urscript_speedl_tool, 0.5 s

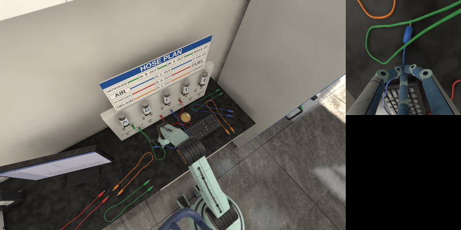R -52 1175 360, -2 100 -8, 24 9 97, 0, tips 0 -4 147, 6 5 147, -8 6 147. Base. Camera 1216, 1 89 46, 100 -1 0

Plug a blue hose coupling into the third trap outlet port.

speedl(in_tool([-0.001, -0.002, -0.023, 0.00, 0.00, 0.00]), a=5)
rq_move(242)
set_thumb([0.000, 0.000, 0.000])
set_index([0.000, 0.000, 0.000])
set_middle([0.000, 0.000, 0.000])
set_base([0.000, 0.000, 0.000])
